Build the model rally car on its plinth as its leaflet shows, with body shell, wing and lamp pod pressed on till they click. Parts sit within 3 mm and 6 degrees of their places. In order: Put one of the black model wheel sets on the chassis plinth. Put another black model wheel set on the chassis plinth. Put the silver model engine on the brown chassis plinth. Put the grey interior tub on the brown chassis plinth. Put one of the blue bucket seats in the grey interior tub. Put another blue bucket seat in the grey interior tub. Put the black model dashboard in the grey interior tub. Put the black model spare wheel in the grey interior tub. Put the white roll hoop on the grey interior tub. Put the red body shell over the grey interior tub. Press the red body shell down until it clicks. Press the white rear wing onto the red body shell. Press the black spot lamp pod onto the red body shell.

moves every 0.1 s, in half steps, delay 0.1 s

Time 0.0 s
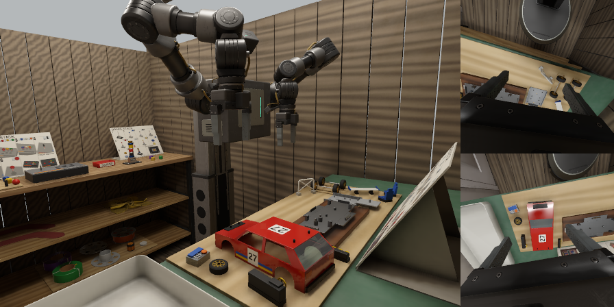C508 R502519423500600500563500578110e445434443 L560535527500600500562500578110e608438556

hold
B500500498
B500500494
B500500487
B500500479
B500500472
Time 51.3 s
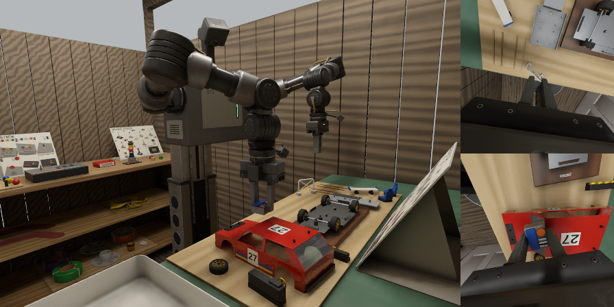C508 R528564422499600500578501438037e478470408 L591544521500600500433500425013e622454569

R632500552499506497500
R617502546
R603508538498504499500
R577524528
R557536520500504500500
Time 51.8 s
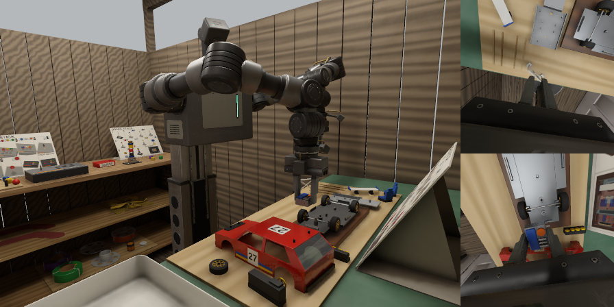C508 R557565434499600500575501434037e503474426 L591544521500600500433500425013e622454569

R534540511
R519534505
R508528501
R503522499
R500512500
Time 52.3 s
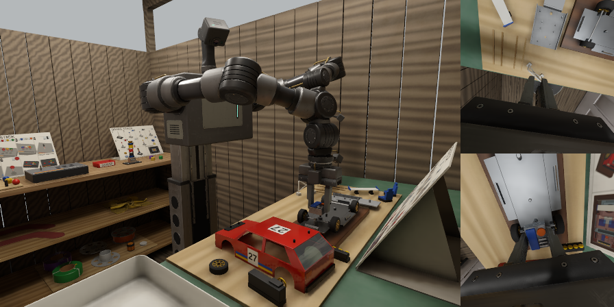C508 R564573436499600500574501433037e508481431 L591544521500600500433500425013e622454569

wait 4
R500500500
hold
hold
hold
R498500499
hold
R497502501
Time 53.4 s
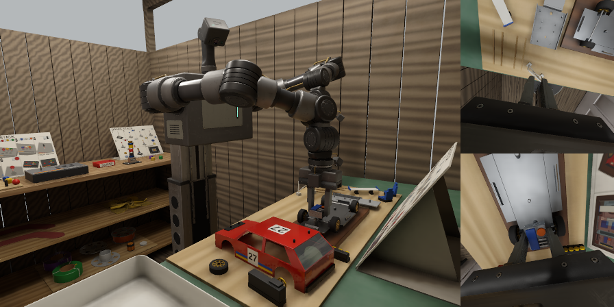C508 R564575436499600500574500433037e508481431 L591544521500600500433500425013e622454569

R497504501
R497506501
R500508500
R500508500
R500508500
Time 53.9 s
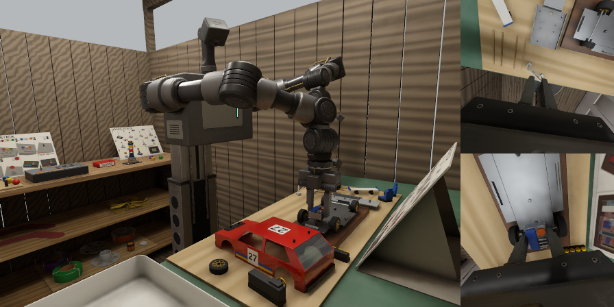C508 R564576437499600500574501433037e508482431 L591544521500600500433500425013e622454569

R500510500
R500510500
R500508500
hold
hold
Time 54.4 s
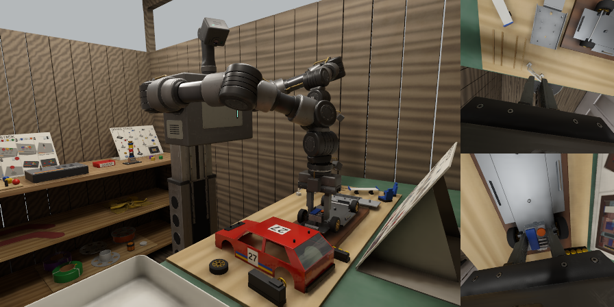C508 R564578437500600500574500433037e508483431 L591544521500600500433500425013e622454569

hold
R500500500
hold
hold
hold
R500500500500500500510
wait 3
L500500500500500500540
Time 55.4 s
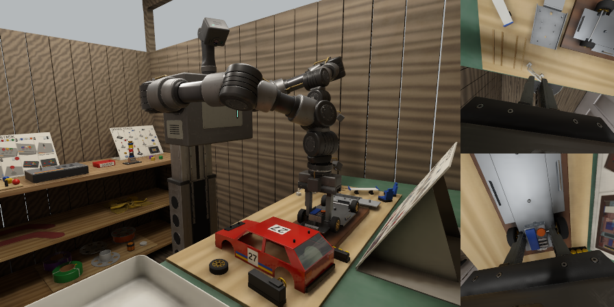C508 R564578436499600500574501433047e509483431 L591544521500600500433500425013e622454569

R500496500 L501500498500500500540
R500488500 L501502496500500500540e496490494
R498464499 L511510487501500498540e494484487
R496438499 L525520475499500497535e496496481
R484416498 L544542453495500496500
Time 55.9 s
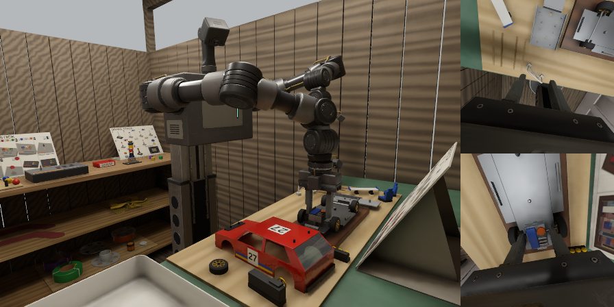C508 R564573436499600500575500433047e508479430 L593545520500600500433500425060e622453567

R470406499e465418475 L565564433494500493500
R441404496500500500500e442412460 L585582415493498491500
R412406494e419410449 L594590403491498490500
R381418492e396410442 L588592406491500490500
R359434492e383424442 L574588420493500491500
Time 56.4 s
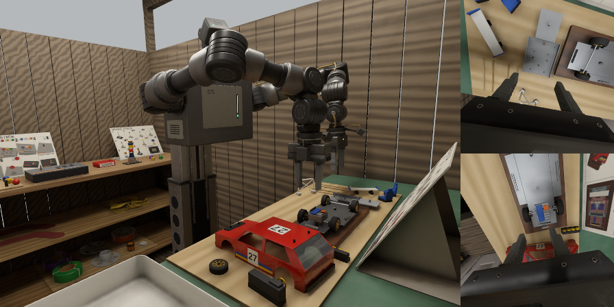C508 R551551436500600499575499433047e492458420 L611563501506600495434500425074e623467555

R350460495 L555574442494500493500
R354482495 L535558464495500496500
R354496495 L518536481
R352500494 L507518492
R365500494 L501504496
